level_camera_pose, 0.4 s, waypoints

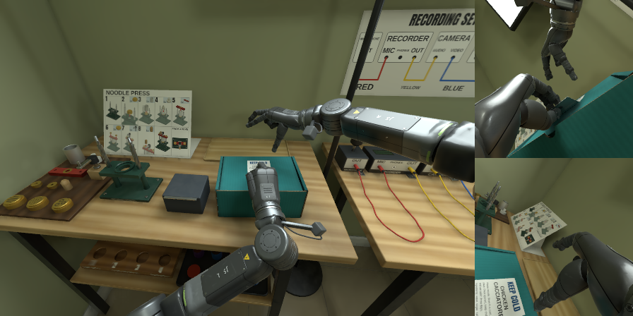R 77 288 552, -46 83 33, -67 -56 49, 96, tips 15 -12 123, 23 102 125, 6 106 125, -10 40 66, -21 39 60. L 65 361 435, -13 49 86, -1 87 -49, 0, tips 16 -44 123, 24 -55 125, 7 -55 125, -10 -43 56, -22 -42 51. Base. Head 6 29. Camera 492, -1 56 83, 100 1 0
R519572388454583533433444549096t500500500i500500500m500500500r500500500l500500500 L516590359487549586499587451000t500500500i500500500m500500500r500500500l500500500 B500500500 E500500

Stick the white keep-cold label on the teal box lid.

R516574387455583533433444549096i500503499l500501499 Lt502485494i497511495m499509495
